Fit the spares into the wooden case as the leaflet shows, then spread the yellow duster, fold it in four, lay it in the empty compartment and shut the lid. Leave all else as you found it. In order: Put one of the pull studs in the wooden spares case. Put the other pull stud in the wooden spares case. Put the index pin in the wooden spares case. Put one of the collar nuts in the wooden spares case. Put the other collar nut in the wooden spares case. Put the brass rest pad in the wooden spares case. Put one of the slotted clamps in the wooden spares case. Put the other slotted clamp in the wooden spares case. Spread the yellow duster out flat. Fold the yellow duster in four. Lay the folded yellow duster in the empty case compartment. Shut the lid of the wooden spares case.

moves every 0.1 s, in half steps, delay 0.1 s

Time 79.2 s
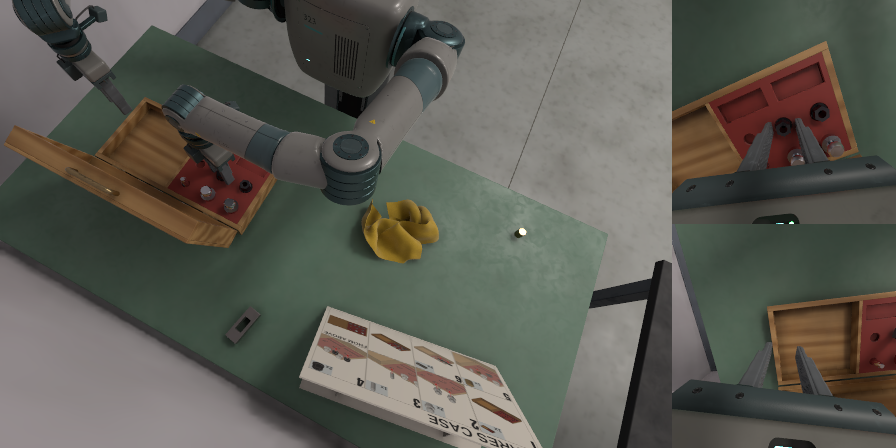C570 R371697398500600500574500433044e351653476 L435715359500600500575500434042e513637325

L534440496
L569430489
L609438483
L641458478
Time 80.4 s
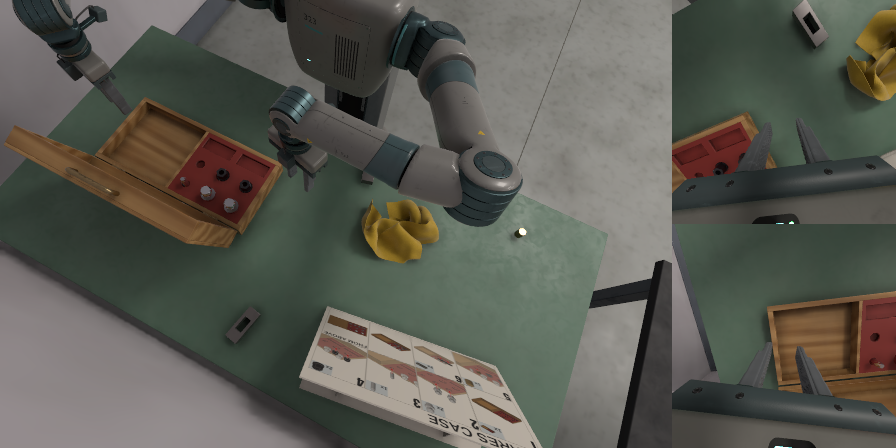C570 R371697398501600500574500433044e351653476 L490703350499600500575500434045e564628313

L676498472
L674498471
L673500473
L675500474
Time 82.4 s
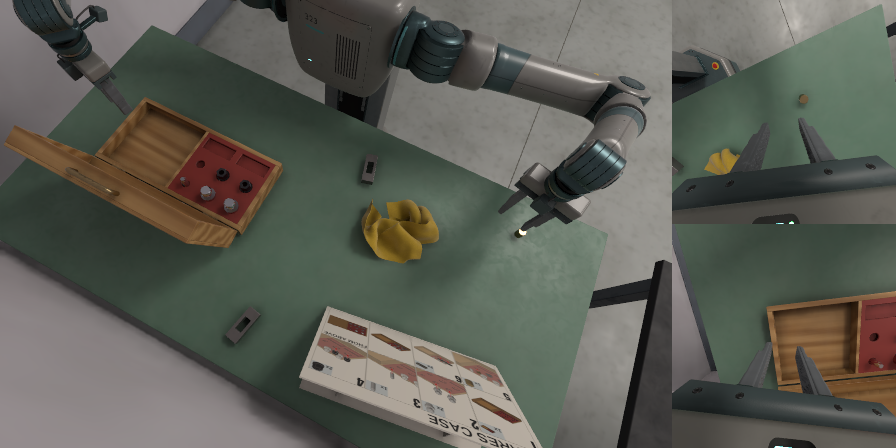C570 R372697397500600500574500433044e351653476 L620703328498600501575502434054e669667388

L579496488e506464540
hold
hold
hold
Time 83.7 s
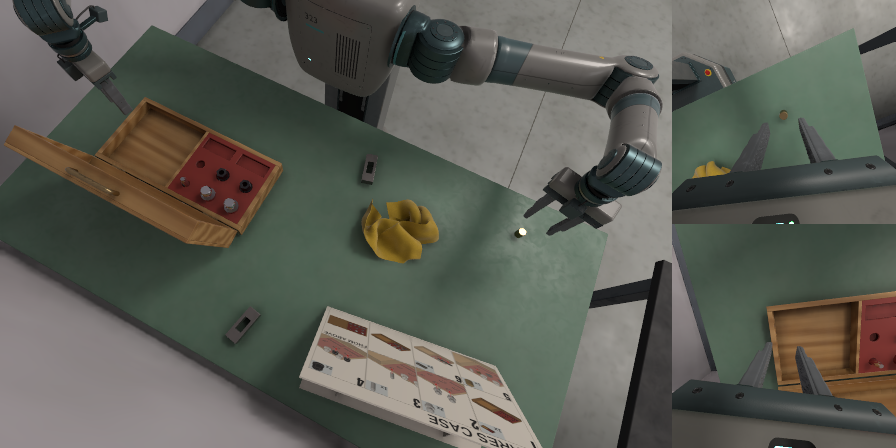C570 R372697397500600500574500433044e351653476 L632702325500600500575500434054e671661397

L497542501500502500491e501478512
L499562502
L499570502
L499572502500500500500
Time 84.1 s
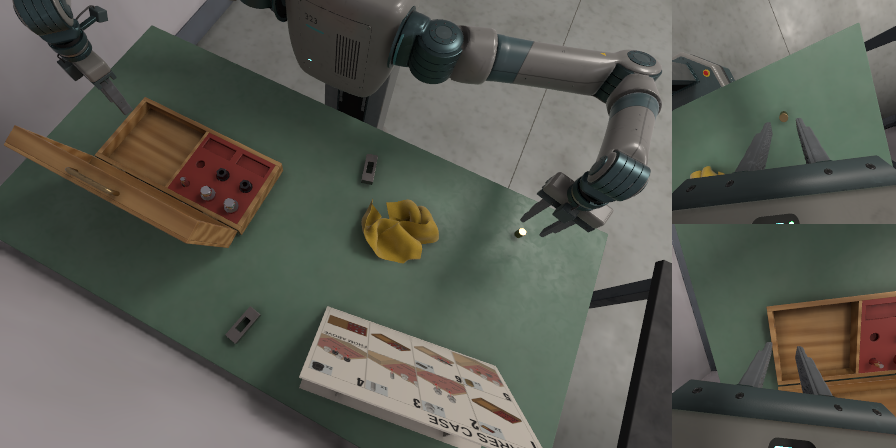C570 R372697397500600500574500433044e351653476 L632710325500600500574500433045e671659399

L499568502
L499562502
L499552502
L501536503
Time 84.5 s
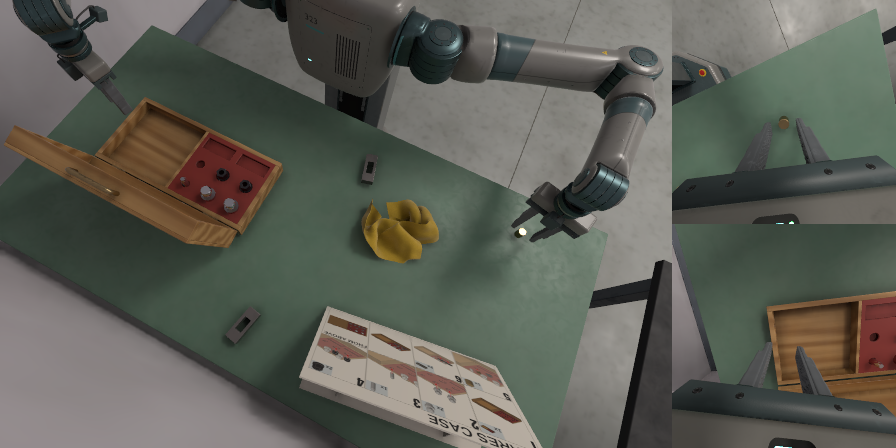C570 R372697397500600500574500433044e351653476 L632720325500600501574500433045e671658400

hold
hold
L499500502
hold
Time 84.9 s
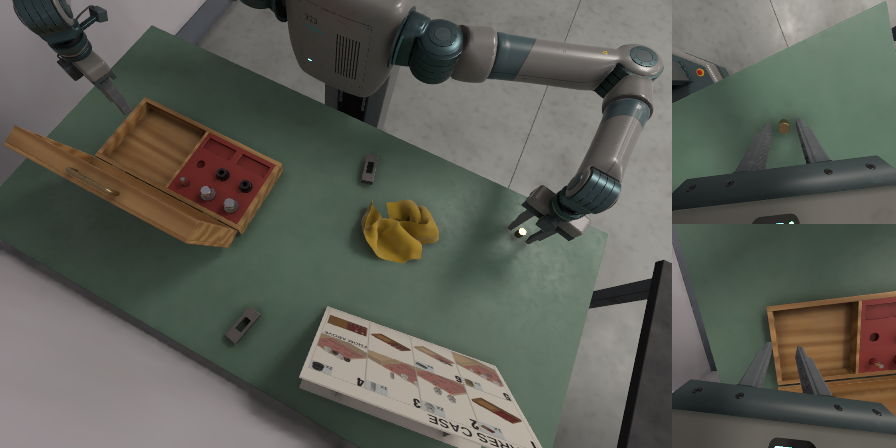C570 R372697397500600500574500433044e351653476 L632723325500600500574500433045e671658400

hold
L500498500500500500460
L500498500500500500460
L502498501500500500460
L502498501500500500480
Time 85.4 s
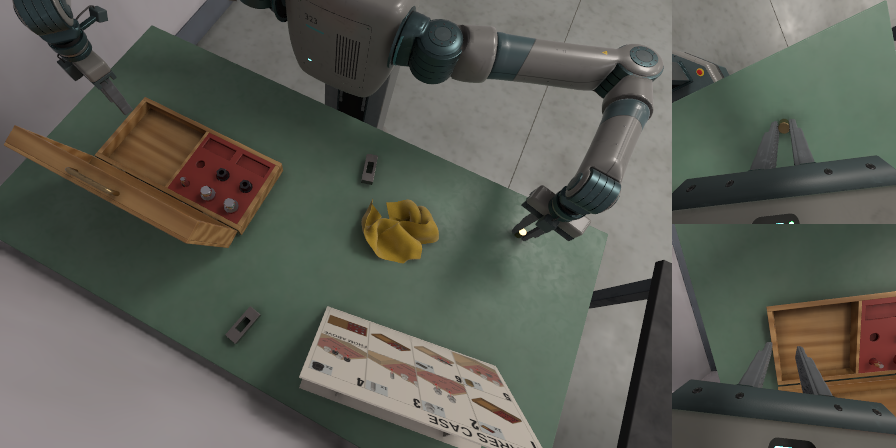C570 R372697397500600500574500433044e351653476 L632723325500600500574500433020e671658400

hold
L499494502
L499472502e501508498
L499442502
L494404503
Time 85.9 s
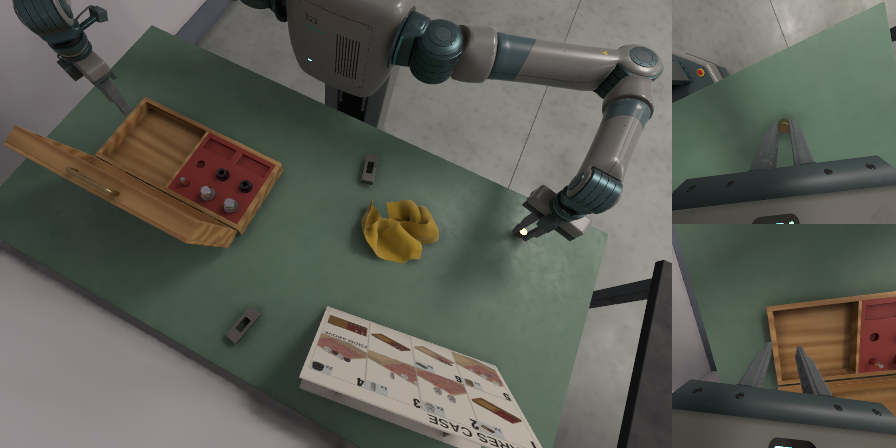C570 R372697397500600500574500433044e351653476 L632720325500600500574500433020e671658400

L480378508e494476477
L441382514500500500500e493460467
L399406523e485462442
L360442529e482480423
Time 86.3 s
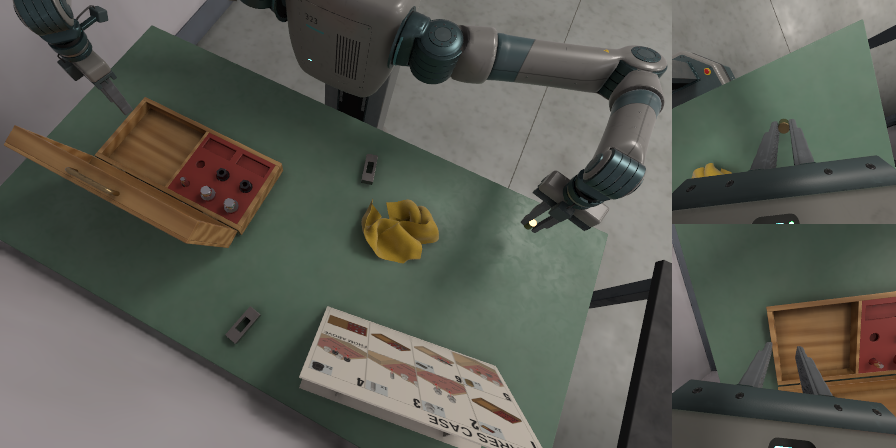C570 R372697397500600500574500433044e351653476 L625703326500600500574500433020e670654396

L341470535e476502401
L331488537
L330496538
L327498539
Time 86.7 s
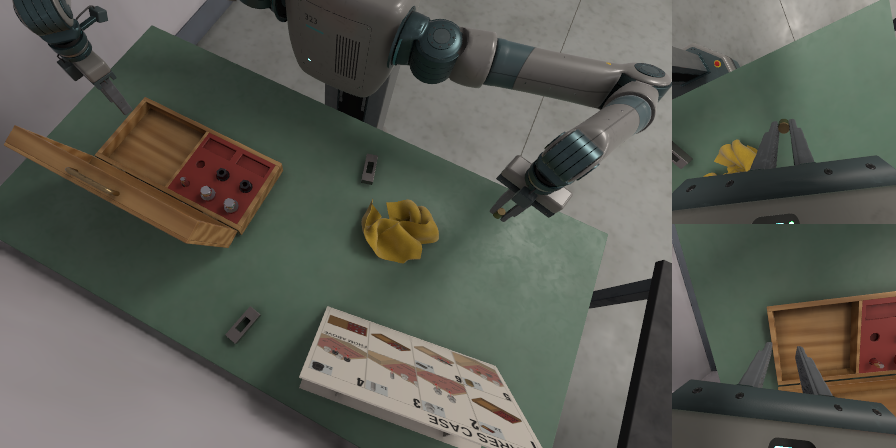C570 R372697397500600501574500433044e351653476 L604699330501600500574499433020e668654385

L327500539
L325500538e393536318
Re500500500 L325500538e372530311
L325500538e348524314
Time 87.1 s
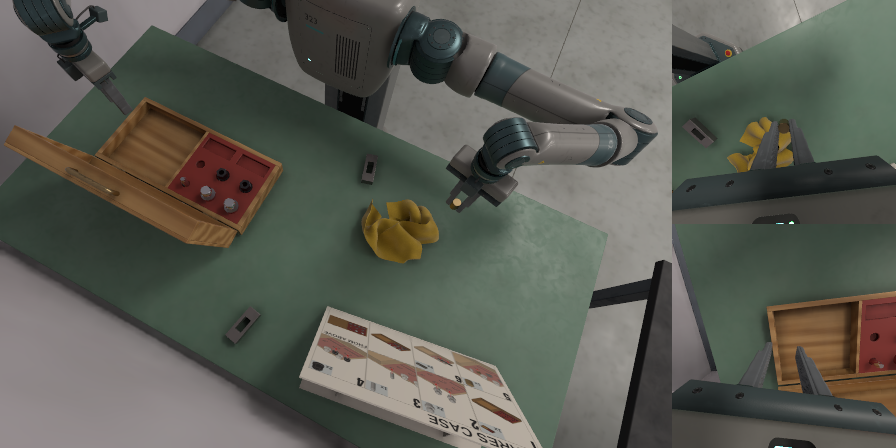C570 R372697397500600501574500433044e351653476 L577699336500600500574499433020e657659360

Re500502500 L324498540e330504325
L324498540e323480344
L326498541e318456366
L327496539e313444387
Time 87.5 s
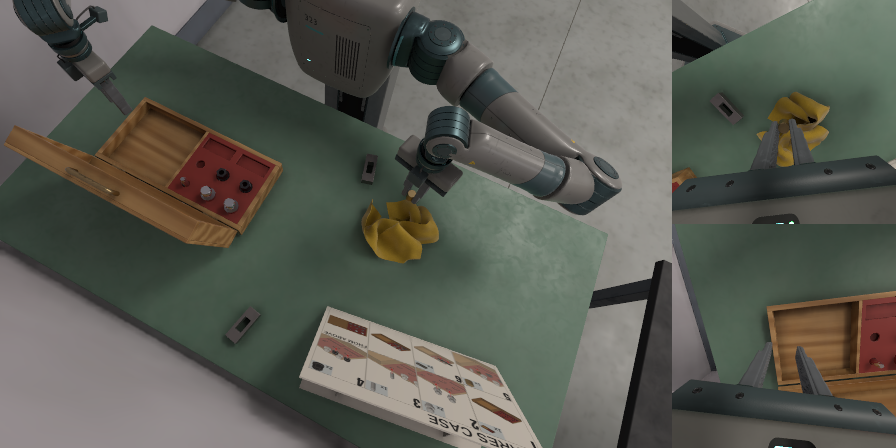C570 R372697397500600501574500433044e351653476 L551700341500600500574500433020e633661332

L327498539e302448403
L326498536
L325498538
L326498536
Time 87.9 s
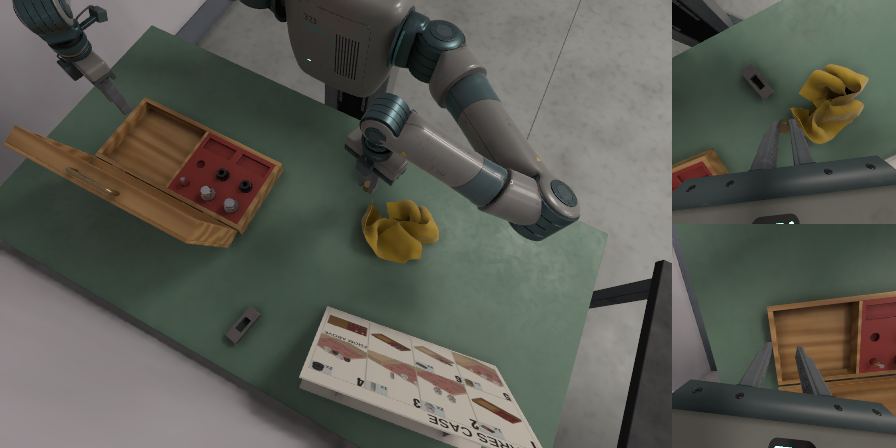C570 R372697398500600501574500433044e351652476 L524699346501600500574500433020e603653315

L325500538499500502500e300466470
L325500538e309452488
L325500538e316456501
L326498536e321466513
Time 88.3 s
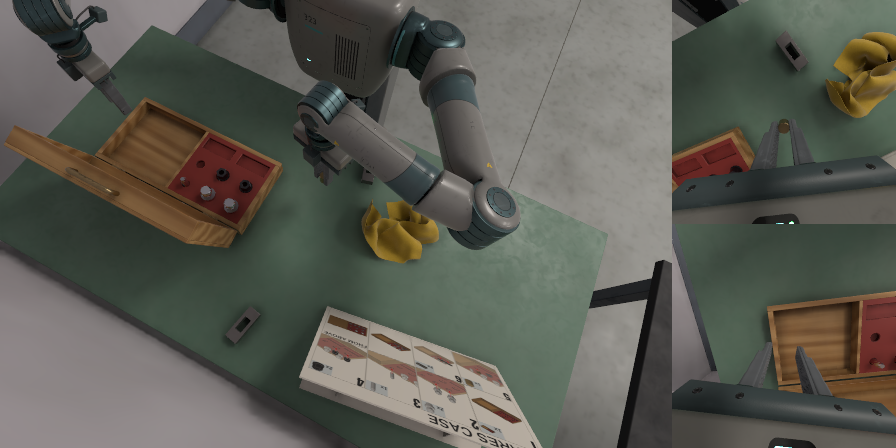C570 R371697397500600501574500433044e351653476 L498699351501600500574499433020e572648309

L326500536
L327500535
L326500536
L325500535
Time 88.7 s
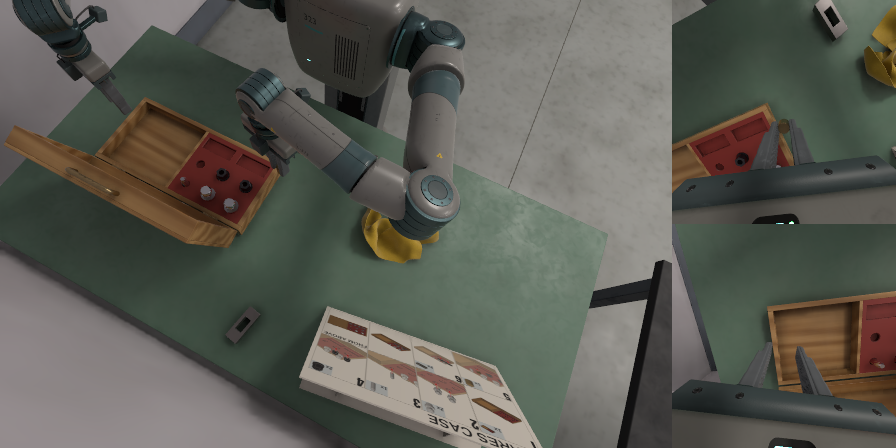C570 R371697398500600500574500433044e351653476 L471699357501600500574499433020e545643312

L326500536
L327500535
L330500534
L340504532
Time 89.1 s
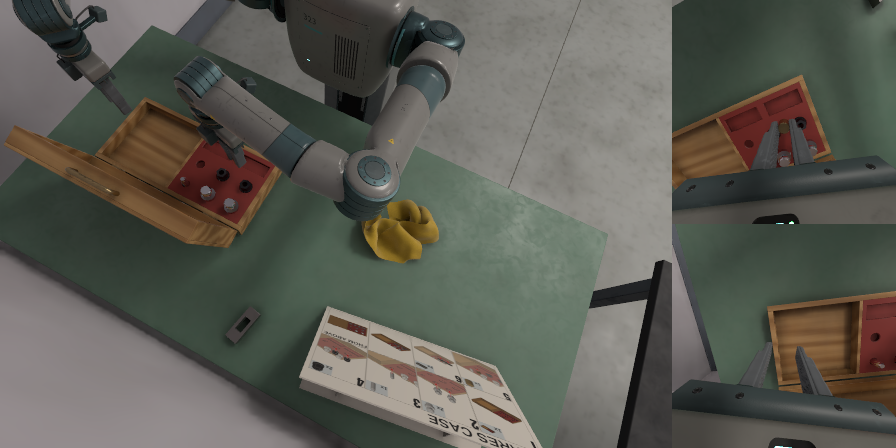C570 R371697398500600500574500433044e351653476 L445699362502600501574499433020e520642320

L355512529
L388530522
L424546514e443524540
L459558505
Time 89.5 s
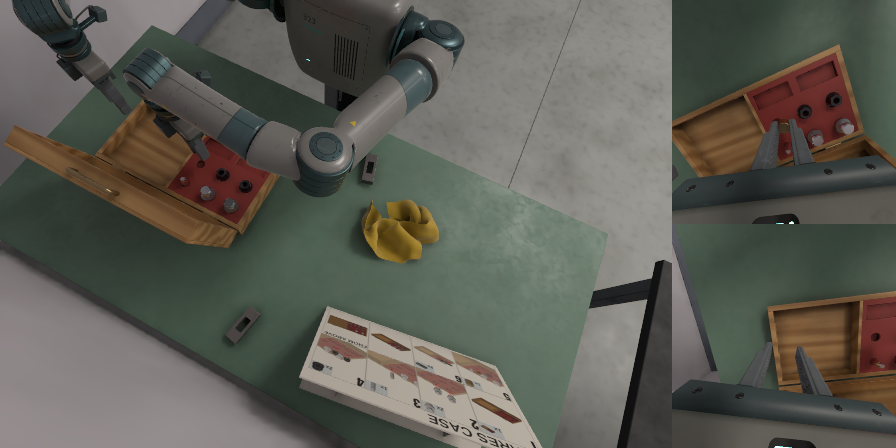C570 R371697398500600500574500433044e351652476 L423702367501600501574499433020e501644331

L481558501
L494542499
hold
hold
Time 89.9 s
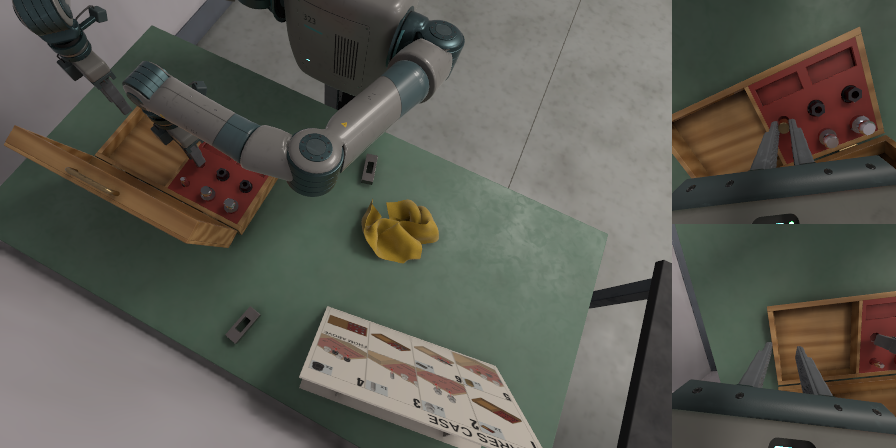C570 R371697397500600500574500433044e351652476 L419710367500600500574500433020e497648333

hold
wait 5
L504498500
hold
hold
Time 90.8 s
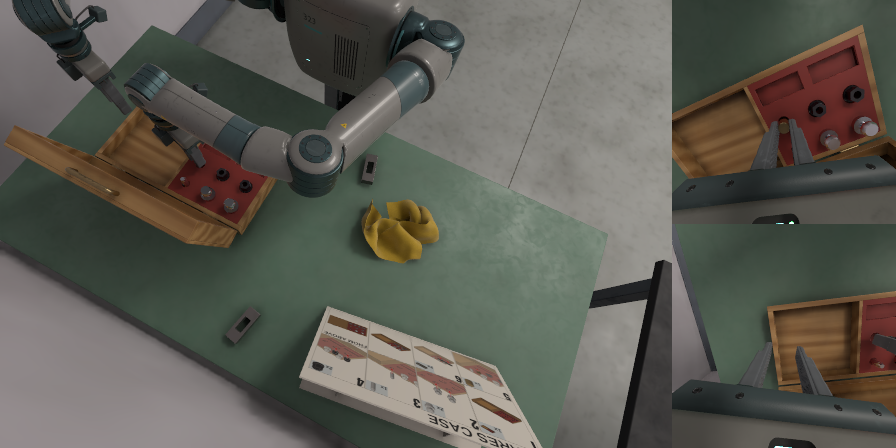C570 R371697398500600500574500433044e351652476 L419711367500600500574500433020e497649333

L504498500
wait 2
L504500502
L504504502
L503508504
L504510502
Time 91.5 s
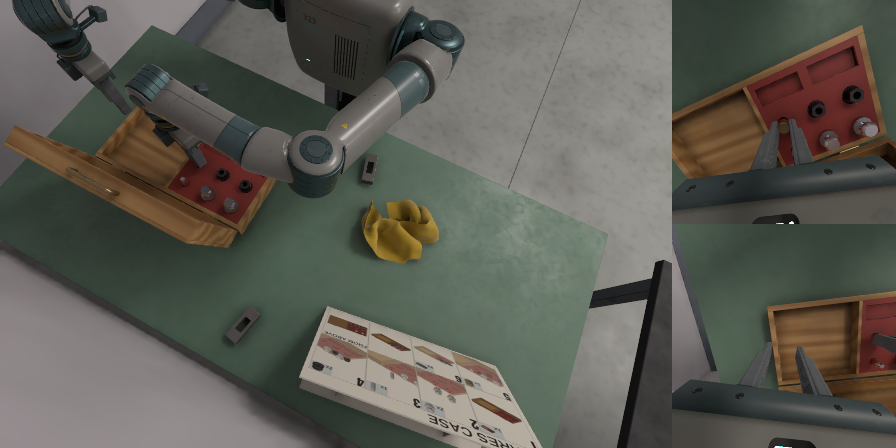C570 R371697398500600500574500433044e351652476 L420711367500600500574500433020e497649333

L502512501
L502514501
L502514501
L504514502
